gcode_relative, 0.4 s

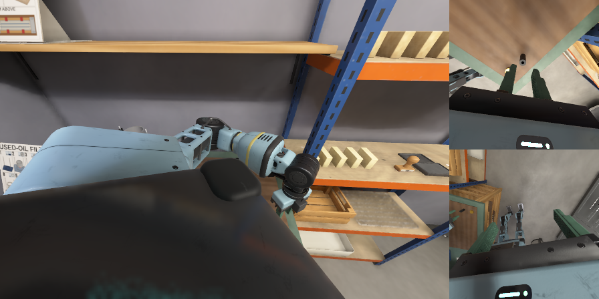R 431 -259 483, 0 -1 -100, 0 -100 1, 110. L 390 235 105, 0 -1 -100, 100 -2 0, 30. Base. Head 64 38. Camera 86 78 597, 34 71 -62, 90 -44 0

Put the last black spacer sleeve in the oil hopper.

T2 G91 G1 X-1.3 Y-0.5 Z-17.3 A-0.2 B0.1 C0.0 S30.5
